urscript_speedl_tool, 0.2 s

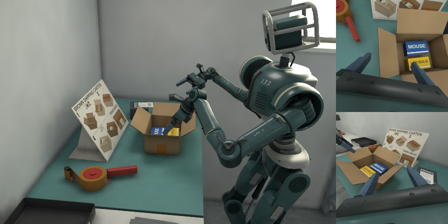R 107 588 1639, -79 28 -54, -61 -25 75, 80. L 32 637 1252, -53 82 22, 35 -2 93, 110. Base. Camera 816, 1 41 91, 100 -3 0

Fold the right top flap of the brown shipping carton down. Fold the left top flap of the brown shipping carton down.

speedl(in_tool([-0.055, 0.085, 0.113, 0.36, -0.43, 0.31]), a=5) # right
rq_move(163) # right
speedl(in_tool([0.000, 0.002, 0.013, 0.08, -0.03, -0.01]), a=5) # left
rq_move(0) # left
set_base([0.000, 0.000, 0.00])
